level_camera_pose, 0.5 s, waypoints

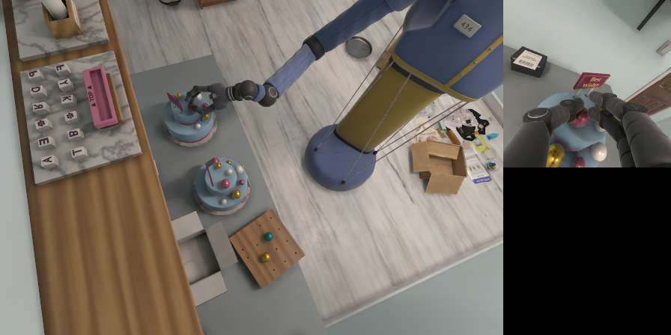R -185 1015 649, -90 44 2, -20 -45 87, 6, tips 0 -17 177, 15 13 178, -15 11 178. Base. Camera 1262, 7 94 33, 100 -7 0
R454754412410544502480455587006t500500500i500500500m500500500 B500500500

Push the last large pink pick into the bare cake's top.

R454750412410544503481455587004t500502500m500501500
